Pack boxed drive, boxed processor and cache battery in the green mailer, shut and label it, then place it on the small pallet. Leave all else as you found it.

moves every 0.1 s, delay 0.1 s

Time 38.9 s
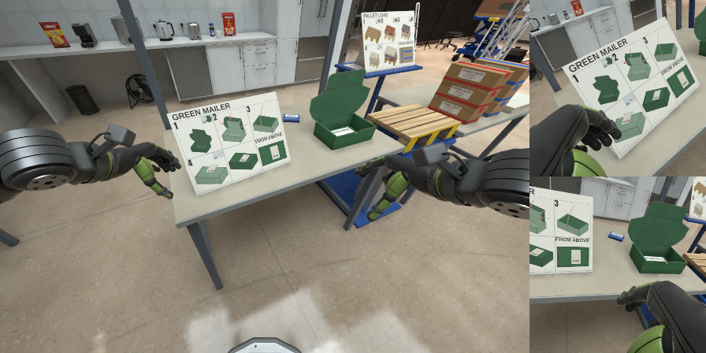C543 R557580323463591515512489599096t515488623i524605624m506606625r490540566l479539560e636557251 L446580334538591516515511402070t515496624i521411625m503411626r488410621l473412609e372550255 E500543

B500503499
B501508498
B501513496
B501517494
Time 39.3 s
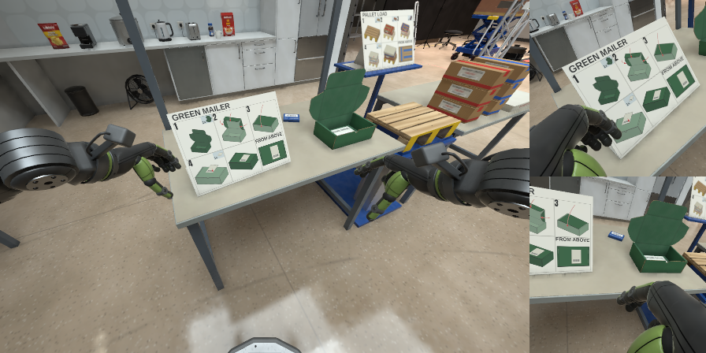C543 R556580323462591515512489599096t515488623i524605624m506606625r490540566l479539560e634557251 L446580334537591516515511402070t515496624i521411625m503411626r488410621l473412609e370550255 E500543

B502521493
B503525492
B503528490
B503532489
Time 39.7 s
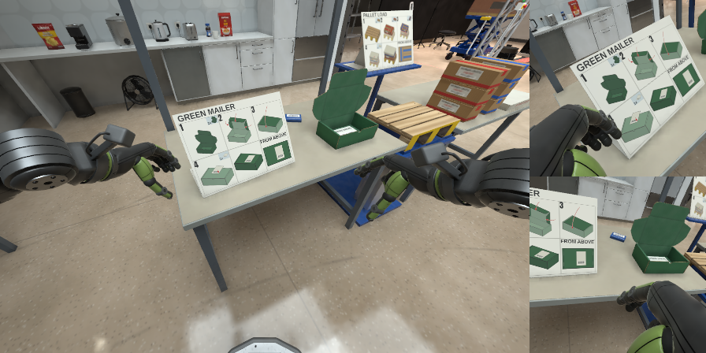C543 R556580323462591515512489599096t515488623i524605624m506606625r490540566l479539560e633557250 L446580334537591516515511402070t515496624i521411625m503411626r488410621l473412609e369550256 E500543

B503536488
B503540487
B504543486
B505546485
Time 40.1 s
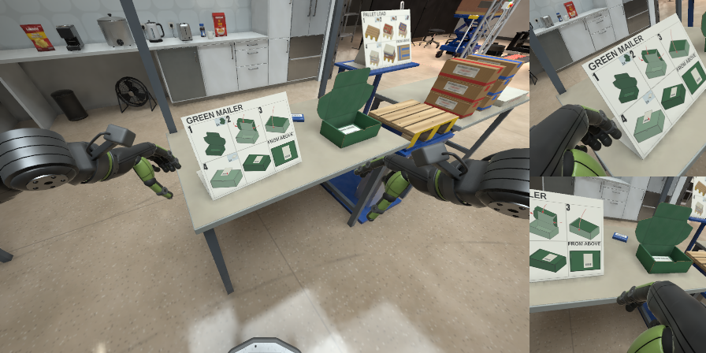C543 R556580323462591515512489599096t515488623i524605624m506606625r490540566l479539560e632557250 L446580334537591516515511402070t515496624i521411625m503411626r488410621l473412609e368550256 E500543

B505550483
B505553482
B505555482
B505557481
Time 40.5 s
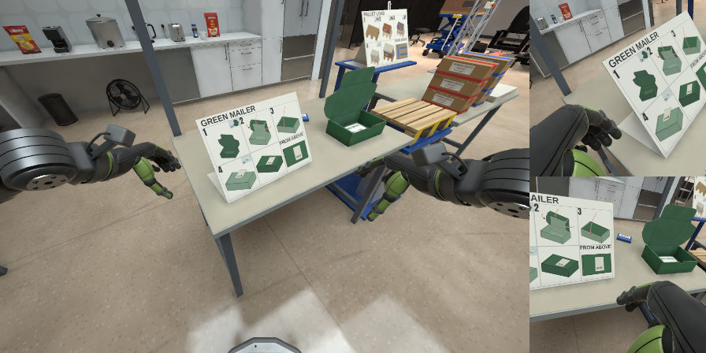C543 R556580323462591515512489599096t515488623i524605624m506606625r490540566l479539560e632557250 L446580334537591516515511402070t515496624i521411625m503411626r488410621l473412609e368550256 E500543

B506560480
B506562479
B506564479
B507566478
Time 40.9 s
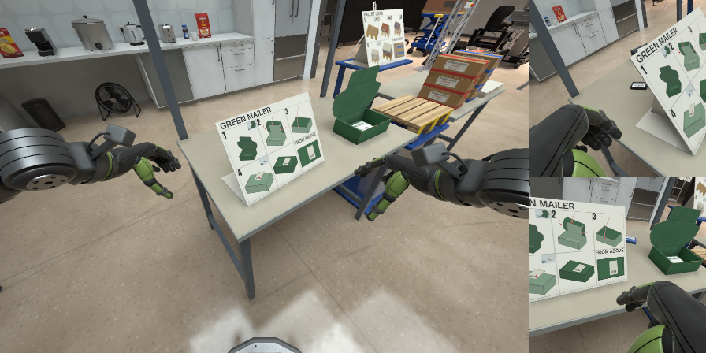C543 R557580323462591515512489599096t515488623i524605624m506606625r490540566l479539560e631557250 L446580334537591516515511402070t515496624i521411625m503411626r488410621l473412609e368550256 E500543

B507567478
B507568477
B507569477
B507569477
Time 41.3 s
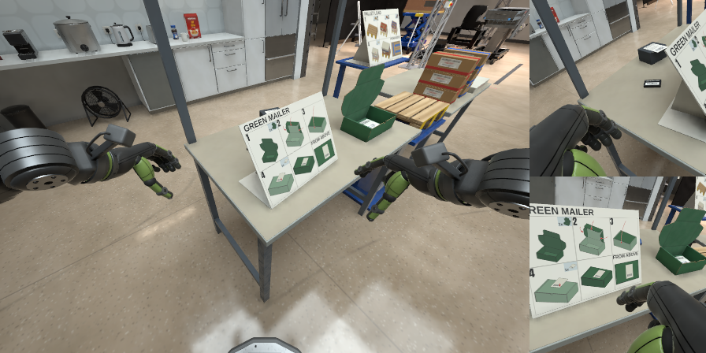C543 R557580323462591515512489599096t515488623i524605624m506606625r490540566l479539560e631557250 L446580334537591516515511402070t515496624i521411625m503411626r488410621l473412609e367550257 E500543

B507569477
B507570476
B507570476
B507570477
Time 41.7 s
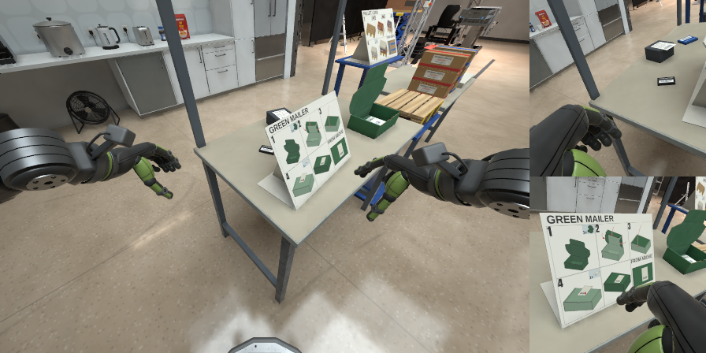C543 R557580323462591515512489599096t515488623i524605624m506606625r490540566l479539560e631557250 L446580334538591516515511402070t515496624i521411625m503411626r488410621l473412609e368550257 E500543

B507569478
B507568478
B507567477
B507565478
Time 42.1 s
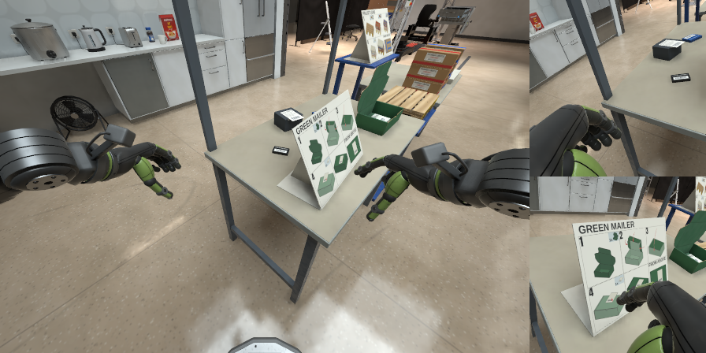C543 R557580323462591515512489599096t515488623i524605624m506606625r490540566l479539560e635557251 L446580334538591516515511402070t515496624i521411625m503411626r488410621l473412609e371550255 E500543

B507564479
B506562479
B506560480
B506557481
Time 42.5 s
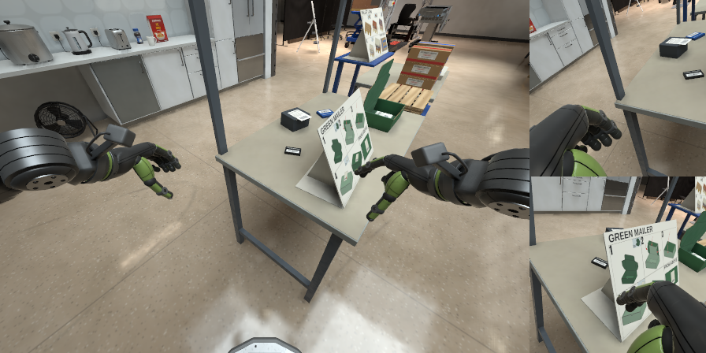C543 R557580323462591515512489599096t515488623i524605624m506606625r490540566l479539560e632557250 L446580334538591516515511402070t515496624i521411625m503411626r488410621l473412609e369550256 E500543

B505555482
B505552482
B505550483
B504546485
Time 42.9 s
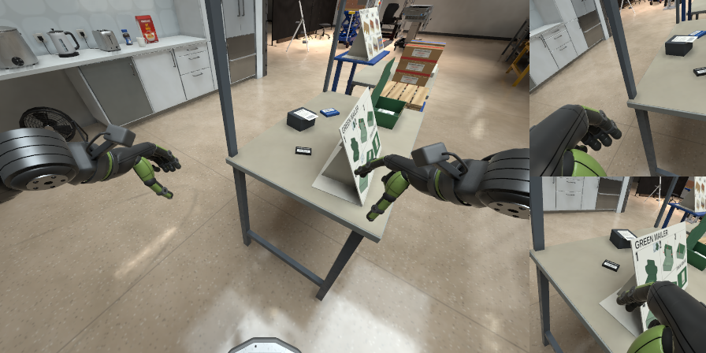C543 R557580323462591515512489599096t515488623i524605624m506606625r490540566l479539560e633557250 L446580334538591516515511402070t515496624i521411625m503411626r488410621l473412609e369550256 E500543

B504543486
B504539487
B503536488
B503532489
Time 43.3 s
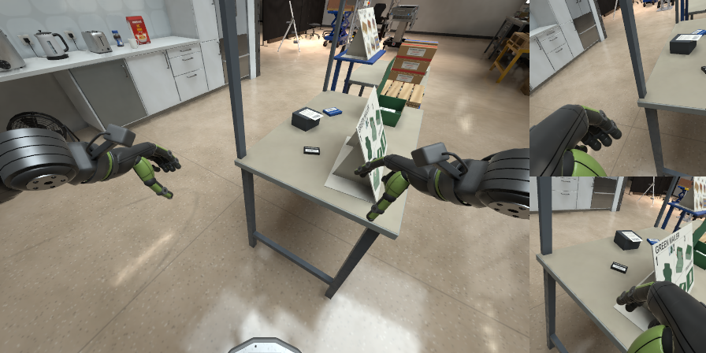C543 R557580323463591515512489599096t515488623i524605624m506606625r490540566l479539560e634557250 L446580334538591516515511402070t515496624i521411625m503411626r488410621l473412609e370550256 E500543

B503529490
B502525492
B501520493
B501516495
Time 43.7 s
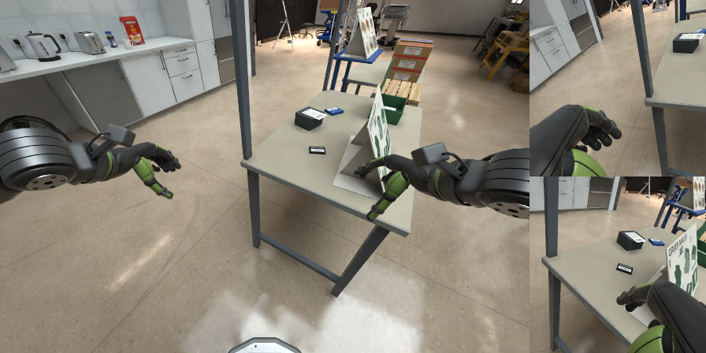C543 R557580323463591515512489599096t515488623i524605624m506606625r490540566l479539560e635557250 L446580334538591516515511402070t515496624i521411625m503411626r488410621l473412609e371550255 E500543

B501512496
B501508497
hold
B501502499
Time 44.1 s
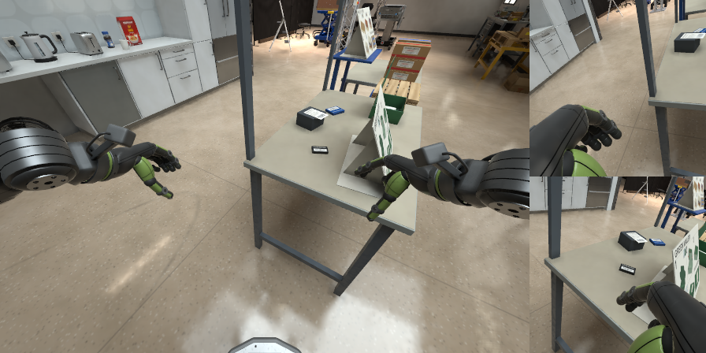C543 R557580323463591515512489599096t515488623i524605624m506606625r490540566l479539560e636557251 L446580334538591516515511402070t515496624i521411625m503411626r488410621l473412609e372550255 E500543

B502505498
B503509496
B504514494
B506518492
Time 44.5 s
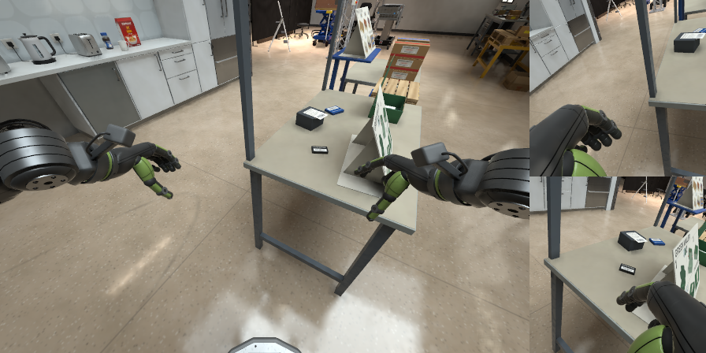C543 R556580323462591515512489599096t515488623i524605624m506606625r490540566l479539560e633557251 L446580334537591516515511402070t515496624i521411625m503411626r488410621l473412609e369550256 E500543

B507523490
B508527488
B510530486
B512534485
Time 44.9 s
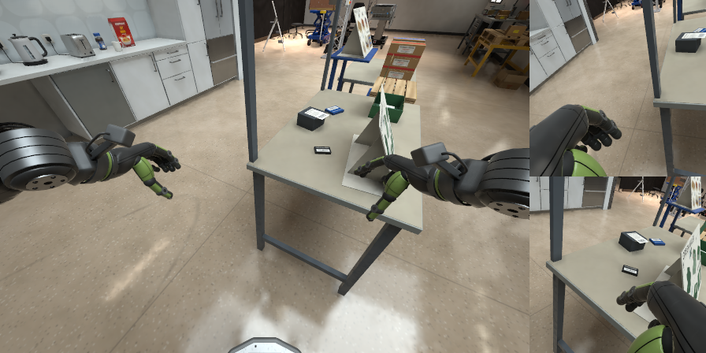C543 R556580323462591515512489599096t515488623i524605624m506606625r490540566l479539560e633557251 L446580334537591516515511402070t515496624i521411625m503411626r488410621l473412609e369550257 E500543

B513538483
B514541481
B515545479
B516549478
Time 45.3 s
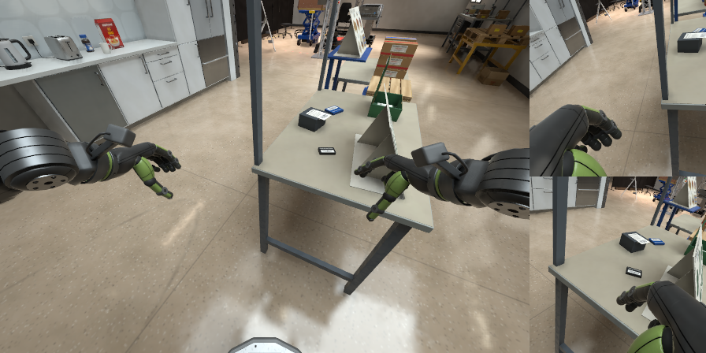C543 R556580323462591515512489599096t515488623i524605624m506606625r490540566l479539560e632557250 L446580334537591516515511402070t515496624i521411625m503411626r488410621l473412609e368550257 E500543

B517551477
B519554476
B520557474
B520559473
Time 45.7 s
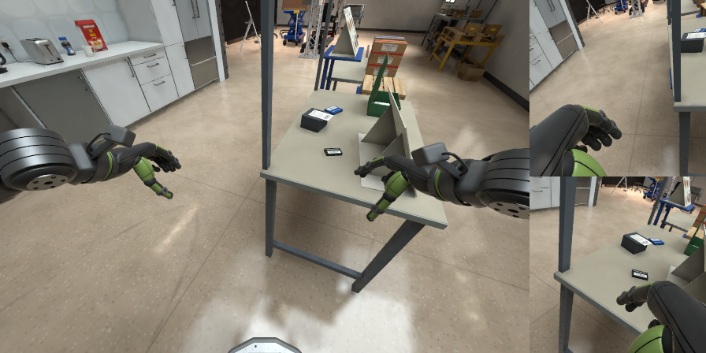C543 R556580323462591515512489599096t515488623i524605624m506606625r490540566l479539560e635557251 L446580334537591516515511402070t515496624i521411625m503411626r488410621l473412609e371550255 E500543

B521561472
B522563471
B523565470
B523566470
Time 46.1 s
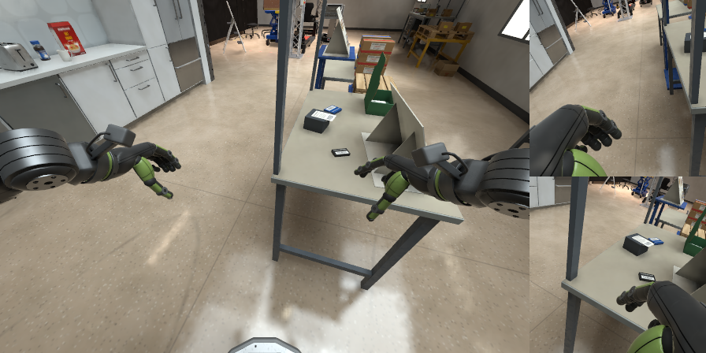C543 R557580323462591515512489599096t515488623i524605624m506606625r490540566l479539560e635557251 L446580334537591516515511402070t515496624i521411625m503411626r488410621l473412609e371550255 E500543

B523567469
B524568469
B524570469
B524570469
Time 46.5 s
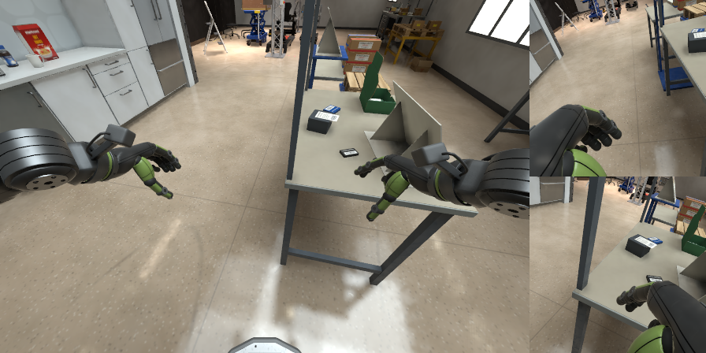C543 R557580323462591515512489599096t515488623i524605624m506606625r490540566l479539560e631557251 L446580334537591516515511402070t515496624i521411625m503411626r488410621l473412609e367550258 E500543

B525569468
B525569468
B524569468
B523568469
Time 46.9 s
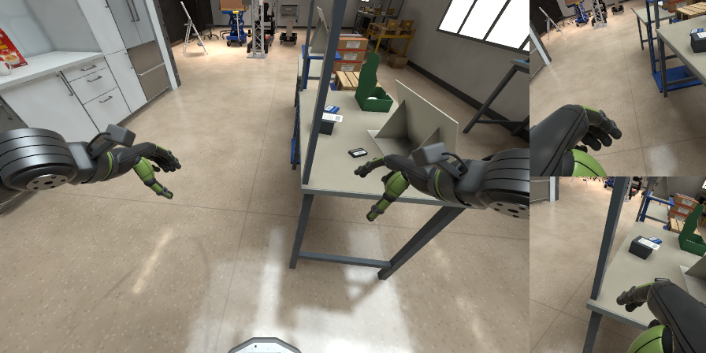C543 R557580323462591515512489599096t515488623i524605624m506606625r490540566l479539560e632557250 L446580334538591516515511402070t515496624i521411625m503411626r488410621l473412609e368550258 E500543

B523567470
B523566470
B522564471
B522562472
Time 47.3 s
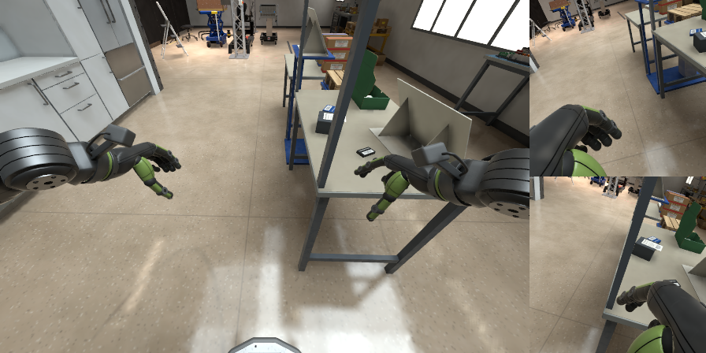C543 R557580323462591515512489599096t515488623i524605624m506606625r490540566l479539560e632557251 L446580334538591516515511402070t515496624i521411625m503411626r488410621l473412609e368550258 E500543

B521560472
B520558473
B519556475
B518553476
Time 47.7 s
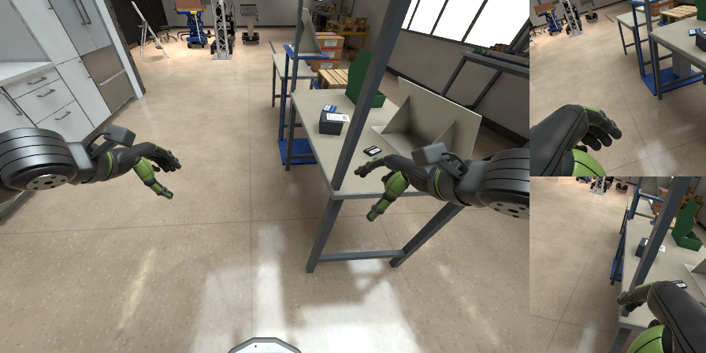C543 R557580323462591515512489599096t515488623i524605624m506606625r490540566l479539560e635557251 L446580334538591516515511402070t515496624i521411625m503411626r488410621l473412609e371550255 E500543

B517550477
B516546479
B515543480
B513540482
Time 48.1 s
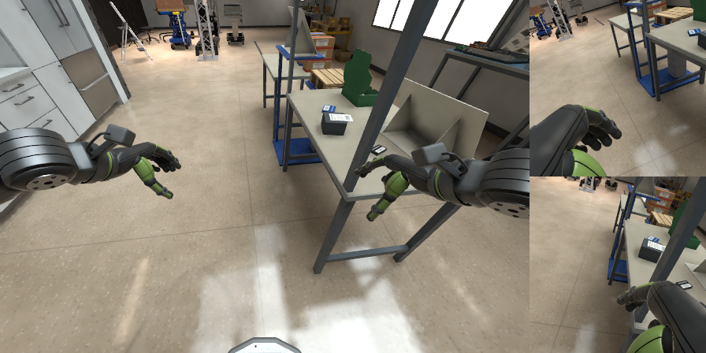C543 R557580323463591515512489599096t515488623i524605624m506606625r490540566l479539560e634557250 L446580334538591516515511402070t515496624i521411625m503411626r488410621l473412609e370550257 E500543

B512536484
B511533485
B510529487
B508524489
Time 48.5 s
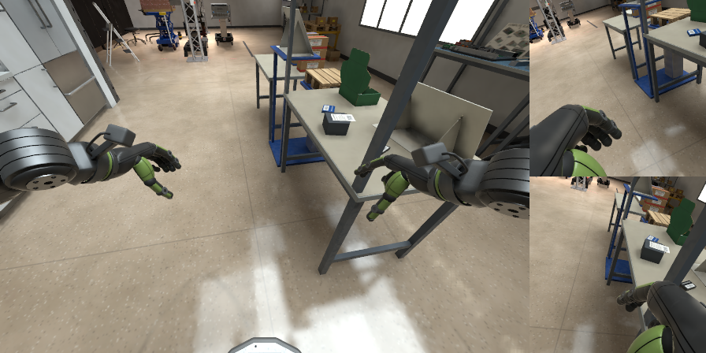C543 R557580323462591515512489599096t515488623i524605624m506606625r490540566l479539560e634557251 L446580334538591516515511402070t515496624i521411625m503411626r488410621l473412609e370550256 E500543

B506520491
B505516492
B504512495
B502507497
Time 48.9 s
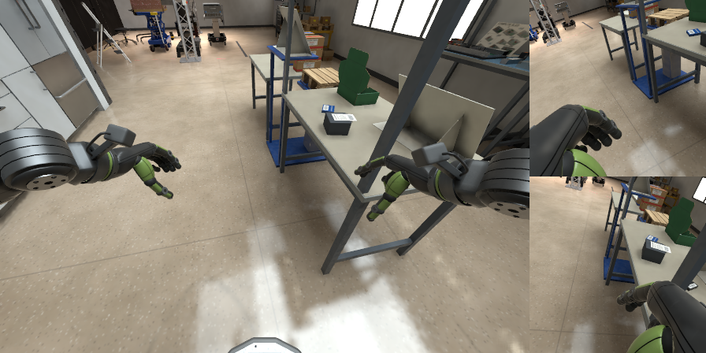C543 R557580323462591515512489599096t515488623i524605624m506606625r490540566l479539560e635557251 L446580334538591516515511402070t515496624i521411625m503411626r488410621l473412609e371550255 E500543

B501503498
B502502498
B504504496
B508507492
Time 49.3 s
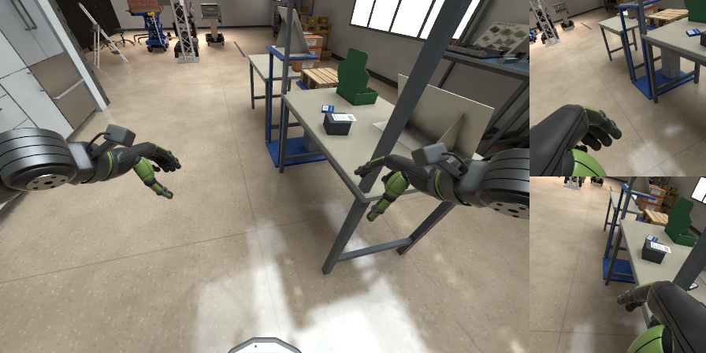C543 R557580323462591515512489599096t515488623i524605624m506606625r490540566l479539560e635557251 L446580334537591516515511402070t515496624i521411625m503411626r488410621l473412609e371550256 E500543

B512511488
B515515485
B518517482
B522520479
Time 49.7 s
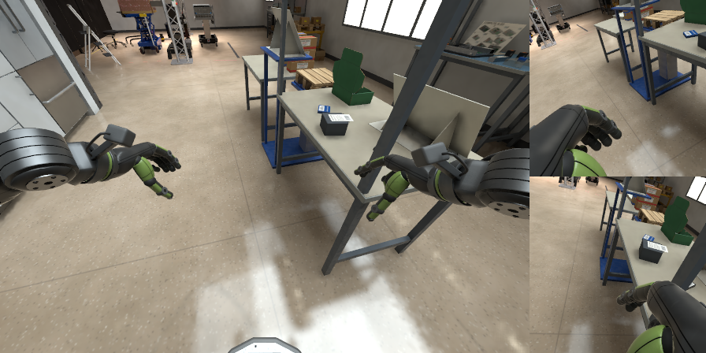C543 R556580323462591515512489599096t515488623i524605624m506606625r490540566l479539560e634557251 L446580334537591516515511402070t515496624i521411625m503411626r488410621l473412609e370550257 E500543

B525523476
B528526472
B531528469
B534530467
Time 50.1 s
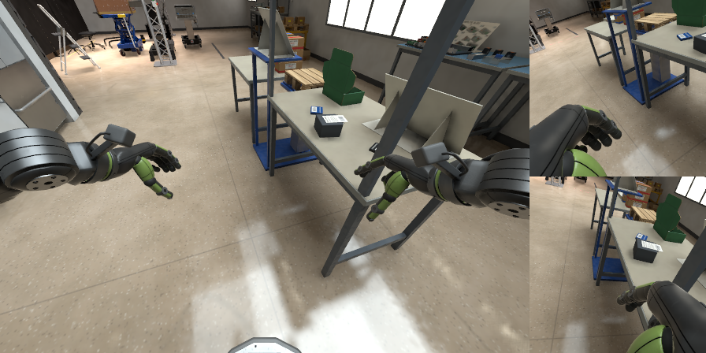C543 R556580323462591515512489599096t515488623i524605624m506606625r490540566l479539560e633557251 L446580334537591516515511402070t515496624i521411625m503411626r488410621l473412609e370550259 E500543

B537533464
B540536462
B542538459
B544539457
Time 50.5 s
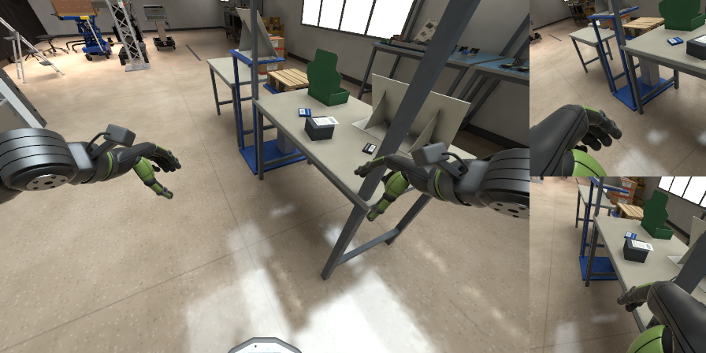C543 R557580323462591515512489599096t515488623i524605624m506606625r490540566l479539560e633557251 L446580334537591516515511402070t515496624i521411625m503411626r488410621l473412609e369550260 E500543

B546541455
B548543453
B550544451
B552545450
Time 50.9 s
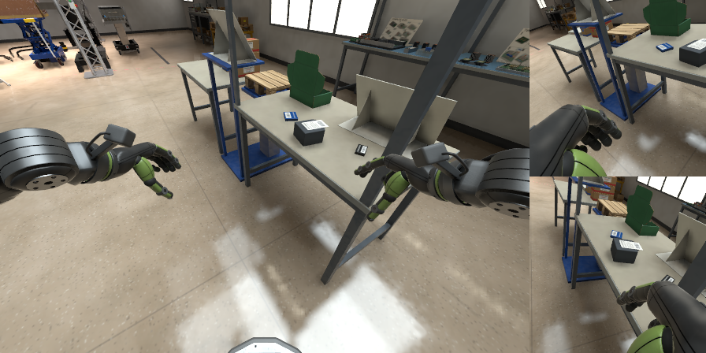C543 R557580323462591515512489599096t515488623i524605624m506606625r490540566l479539560e633557251 L446580334538591516515511402070t515496624i521411625m503411626r488410621l473412609e369550261 E500543

B553546449
B554547448
B555547448
B556548447
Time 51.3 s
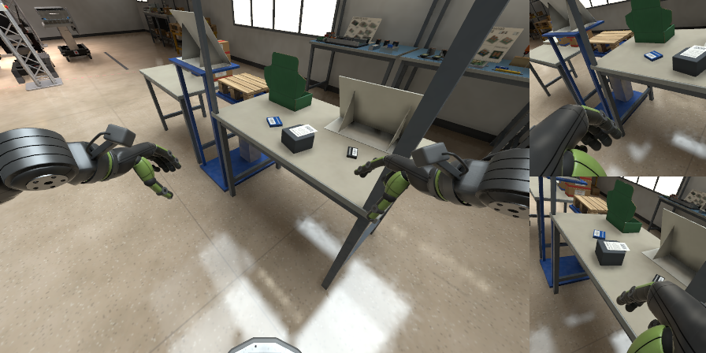C543 R557580323462591515512489599096t515488623i524605624m506606625r490540566l479539560e633557251 L446580334538591516515511402070t515496624i521411625m503411626r488410621l473412609e369550261 E500543

B556549446
B556549446
B556548446
B555548447
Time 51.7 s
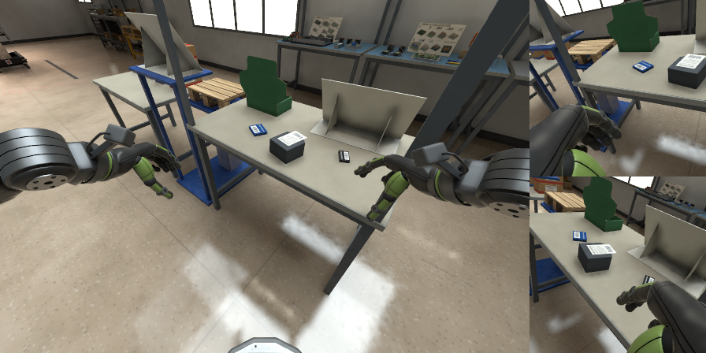C543 R557580323462591515512489599096t515488623i524605624m506606625r490540566l479539560e633557251 L446580334538591516515511402070t515496624i521411625m503411626r488410621l473412609e370550261 E500543

B554548447
B554547448
B553546449
B552545450
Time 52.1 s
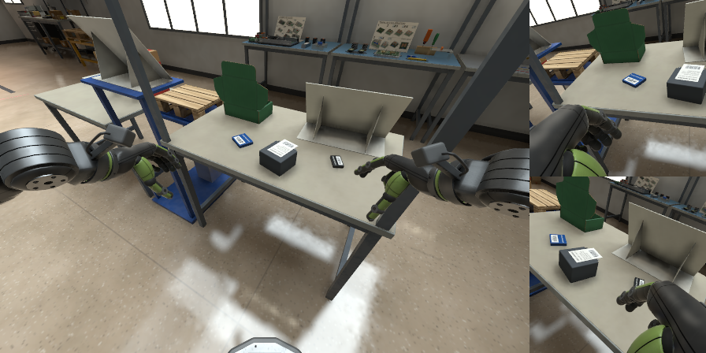C543 R557580323462591515512489599096t515488623i524605624m506606625r490540566l479539560e633557251 L446580334538591516515511402070t515496624i521411625m503411626r488410621l473412609e370550261 E500543

B550544451
B548543453
B546541455
B544539458
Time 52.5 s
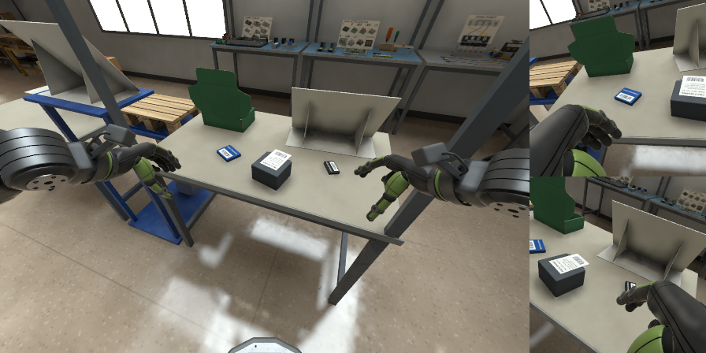C543 R557580323462591515512489599096t515488623i524605624m506606625r490540566l479539560e634557251 L446580334538591516515511402070t515496624i521411625m503411626r488410621l473412609e370550259 E500543

B542537460
B540535461
B537533463
B534531467
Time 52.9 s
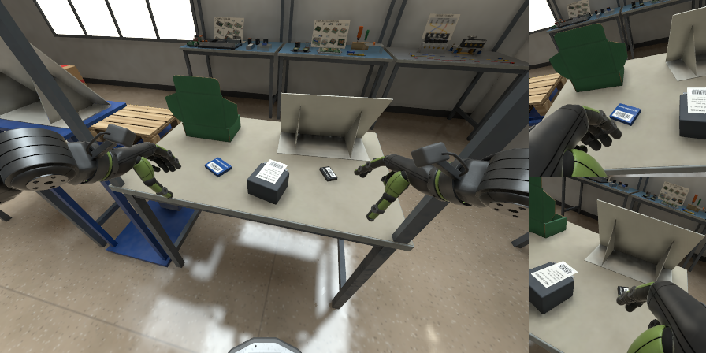C543 R557580323462591515512489599096t515488623i524605624m506606625r490540566l479539560e634557251 L446580334538591516515511402070t515496624i521411625m503411626r488410621l473412609e370550259 E500543

B531528470
B528525473
B525523476
B521520479
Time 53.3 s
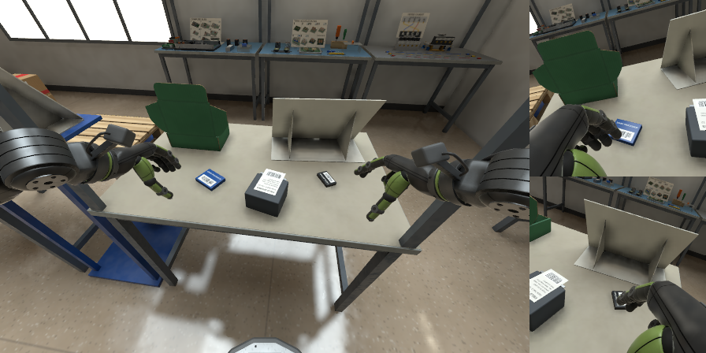C544 R557580323462591515512489599096t515488623i524605624m506606625r490540566l479539560e635557250 L446580334538591516515511402070t515496624i521411625m503411626r488410621l473412609e371550257 E500543

B518517482
B515514485
B511511488
B508507492
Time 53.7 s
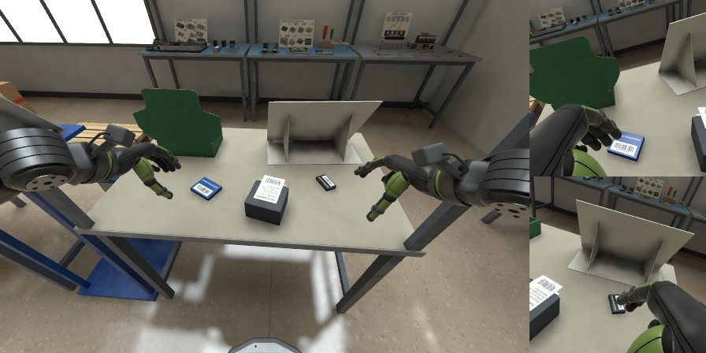C544 R557580323462591515512489599096t515488623i524605624m506606625r490540566l479539560e635557250 L446580334538591516515511402070t515496624i521411625m503411626r488410621l473412609e371550255 E500543

B505504496
hold
hold
hold
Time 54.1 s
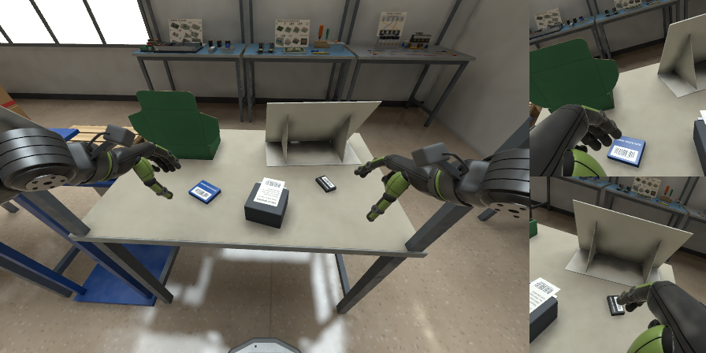C544 R557580323462591515512489599096t515488623i524605624m506606625r490540566l479539560e635557250 L446580334538591516515511402070t515496624i521411625m503411626r488410621l473412609e371550255 E500543

hold
hold
hold
hold
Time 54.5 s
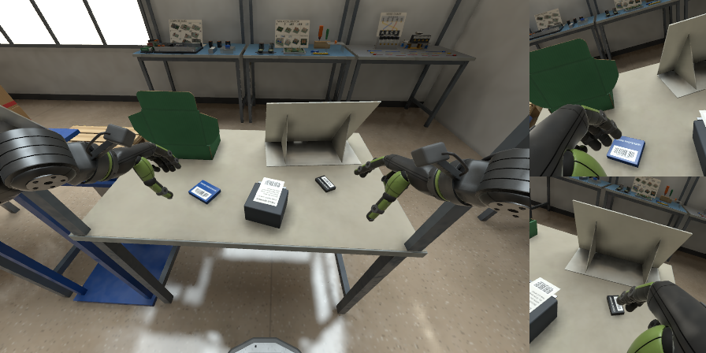C543 R557580323462591515512489599096t515488623i524605624m506606625r490540566l479539560e635557251 L446580334538591516515511402070t515496624i521411625m503411626r488410621l473412609e371550255 E500543

hold
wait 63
L502510506499490499500t500502500i500498500m501497500r500498500l499495498
L503521512498481498500t500513499i500486500m501485500r500487500l499486494
L504526513498478498500t501516499m500483500r500484500
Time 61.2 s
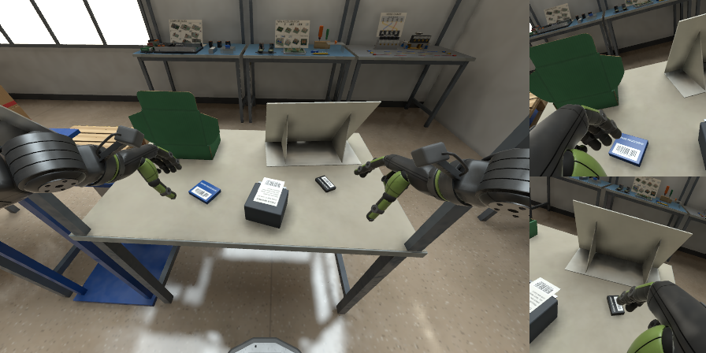C543 R557580323462591515512489599096t515488623i524605624m506606625r490540566l479539560e635557251 L446584337536591520529509405080t515501624i521405626m504406626r488405622l473408608e373551260 E500543

L504527512498478498500
L505527510498478498500t500505499i500496499r500495500l499493496
L505527508497477498500
L504528508497477499500e521507535
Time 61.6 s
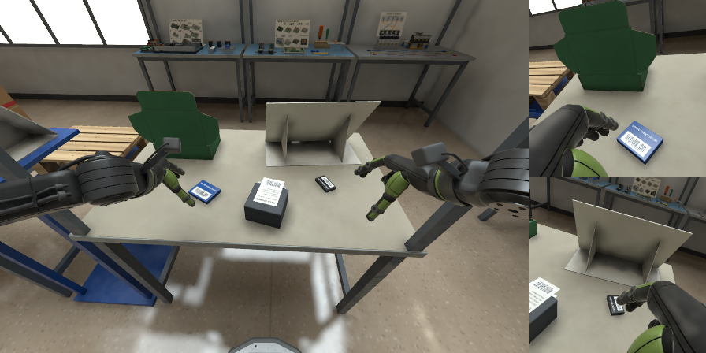C543 R557580323462591515512489599096t515488623i524605624m506606625r490540566l479539560e635557251 L448598342530591529563504422096t515513623i521395624m504394626r488393622l472398604e379554274 E500543

L504529508498477499500e522508533
L505528507498478498500
L505526506498479498500
L502515504499487499500
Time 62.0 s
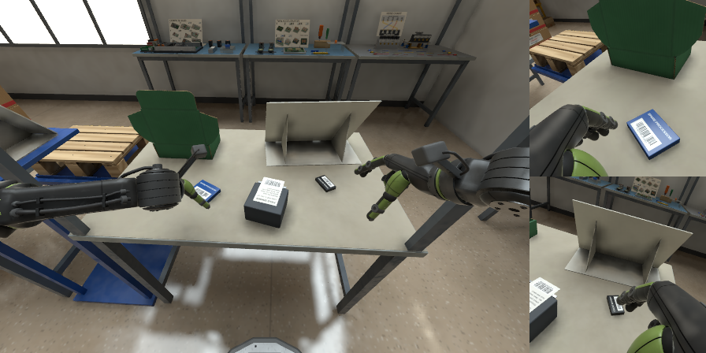C543 R557579323462591515512489599096t515488623i524605624m506606625r490540566l479539560e635557251 L450609346523591534583500444096t515512623i521394624m504394626r488393622l472398604e389558287 E500543

hold
L499499498
L500499498500500500500
hold
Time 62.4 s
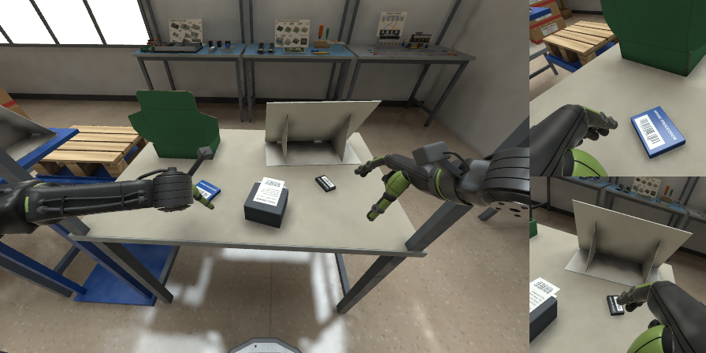C543 R557579323462591515512489599096t515488623i524605624m506606625r490540566l479539560e635556251 L450610346522591535585500447096t515512623i521394624m504394626r488393622l472398604e390559289 E500543

hold
Li499500500m500504500
Li497500500m500522496r500516501l500502501
Li495500499m501548481r500544492l502528505
